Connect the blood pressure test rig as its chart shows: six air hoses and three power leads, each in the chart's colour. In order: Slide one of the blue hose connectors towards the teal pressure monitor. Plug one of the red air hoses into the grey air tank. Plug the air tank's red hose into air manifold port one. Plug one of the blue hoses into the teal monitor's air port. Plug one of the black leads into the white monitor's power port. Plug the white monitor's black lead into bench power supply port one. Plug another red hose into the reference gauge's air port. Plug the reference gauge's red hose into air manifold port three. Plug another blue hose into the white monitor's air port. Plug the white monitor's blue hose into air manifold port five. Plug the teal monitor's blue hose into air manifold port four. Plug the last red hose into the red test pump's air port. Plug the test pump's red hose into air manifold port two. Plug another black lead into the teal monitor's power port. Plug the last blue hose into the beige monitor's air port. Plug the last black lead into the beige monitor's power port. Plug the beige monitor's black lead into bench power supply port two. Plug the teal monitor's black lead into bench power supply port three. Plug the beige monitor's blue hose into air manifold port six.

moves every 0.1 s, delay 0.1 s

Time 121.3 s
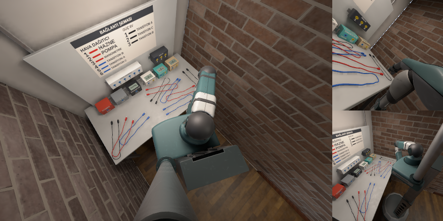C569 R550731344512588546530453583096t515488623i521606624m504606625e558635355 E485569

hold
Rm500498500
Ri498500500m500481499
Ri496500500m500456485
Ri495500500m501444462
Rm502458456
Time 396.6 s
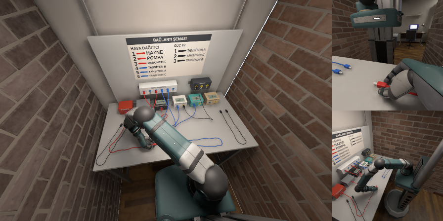C550 R475705334568573508511500401006t516530625i516558626m506543574e477600321 E493550

Rt499507499
Rt499508497i501493497
Rt500513495i502487494m500500497
Rt500516494i502484493
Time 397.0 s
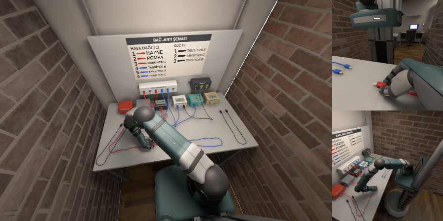C550 R475705334568573508511500401003t516532625i516556626m506544574e477600321 E493550

Rt500510497i502490497m500500497
Ri502492497m500500497
R500494501i502490497m500500497
R499485502501501500500m500500497
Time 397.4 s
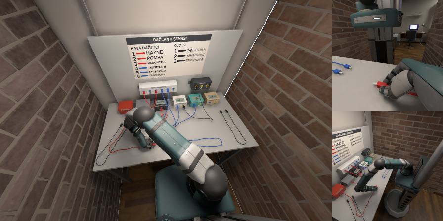C550 R475704335568573507511500401003t516532624i517556626m506544569e477600321 E493550

R499476503503503499500m500500497
R499468505506505498500m500500497
R500460507510509496500m500500497
R501454509515514495500t501511497i502489496m500500497
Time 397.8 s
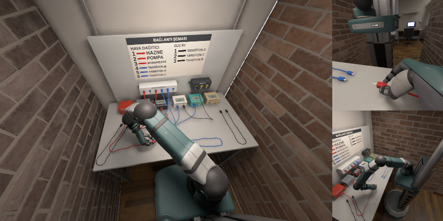C550 R475691337570571509503509400003t516532624i517556626m506544566e480589319 E493550

R503450511520520493500t501513496i502486494
R505449511523524491500t501515495i502484493m500501498
R505451510524527490500t502517495i502483493
R505456509524529491500t502520493i503481492
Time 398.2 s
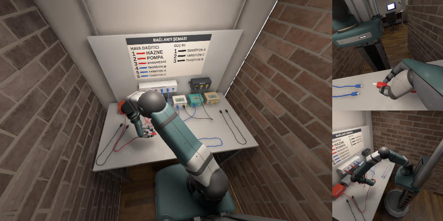C550 R477669341580559504474541413003t516532624i516555625m507545563e489573316 E493550

R506460508523530491500t503522492i504480491
R506463507522531491500
R505466507521531492500i504479491
R504468506520532493500
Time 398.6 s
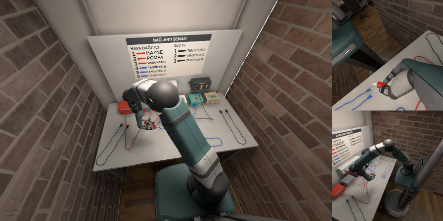C550 R479652343585551484449570450002t516533624i516556625m507545563e499561312 E493550

R504469506520533493500
R504471506519534494500
R504472506518534495500t502518494i503481492
R503473506517534495500t502516495i503483493
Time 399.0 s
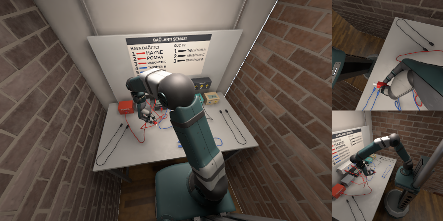C550 R481640345575552458443582500002t516533624i516556626m507545563e508552306 E493550

R503474506516535496500t502514496i503484494
R503475507516536497500t502512497i503487495
R502477508515536498500t502510497i502489496
R501482509514536499500
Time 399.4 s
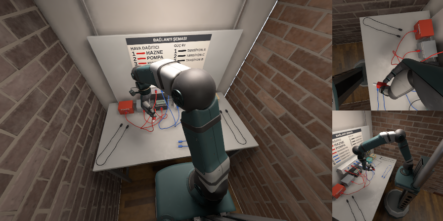C550 R481629348549561438460579546003t516532624i517556626m507545563e517546299 E493550

R498493512513536500500t502510497i501490496
R494504515513536501500i501489496
R490516519512537502500t502513496i502487495
R488524522512537503500t502515495i502485494
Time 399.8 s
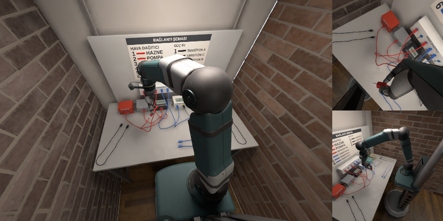C550 R477631354512574434493567574003t516532624i516556626m507545563e520544296 E493550

R489527523511537504500t502517494i503483493
R490526524511537506500t502519494i503481492
R491524525510537507500t502521493i504479491
R492522525509537508500
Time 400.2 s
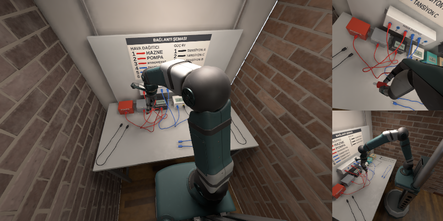C550 R471642365473582450531557576002t516533624i516556625m507545563e520545298 E493550

R494520526509537510500
R496518527508537511500
R499516527507536512500
R500515528507536514500
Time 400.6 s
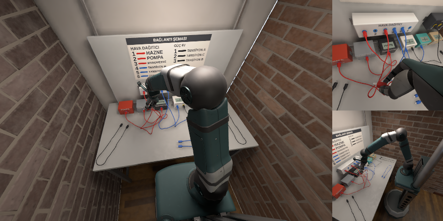C550 R468650378441579483559557557002t516533624i516556626m507545563e519546301 E493550

R502513529506536515500
R503511529505536516500
R505511531505535517500
R506509535504534518500
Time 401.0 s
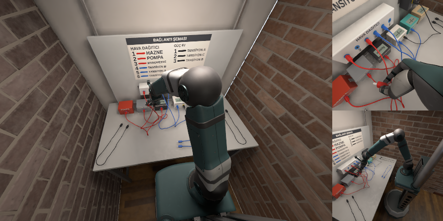C550 R468654392426563524567568528002t516533624i516556626m507545563e519548305 E493550

R505509542503532518500
R504509548503528517500
R502509545502519511500
R500507537501510506500
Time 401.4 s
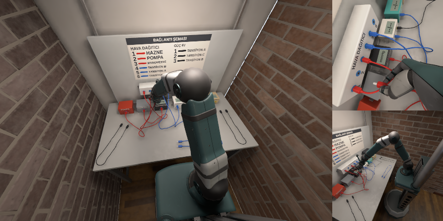C550 R469657411430545555557582505002t516533624i516556626m507545563e516555315 E493550

R499504526501505503500
R500503517
R501502509t501521492
Rt501519494i504480492
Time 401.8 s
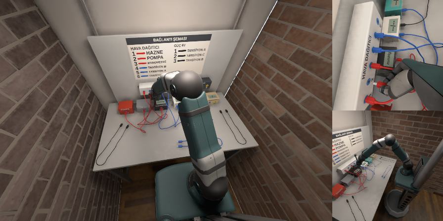C550 R469658420432543559555583503002t516533624i516556626m507545563e515560320 E493550

Rt500513496i502486495
Rt500510497i502489496
hold
hold
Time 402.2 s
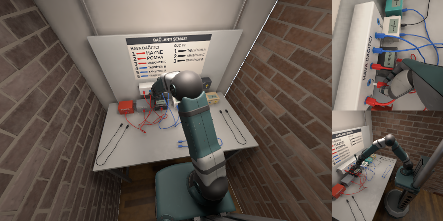C550 R469658420432543559555583503003t515533624i516556626m507545563e515560320 E493550

hold
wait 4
R499500502
R499500503
R499500504500500500500
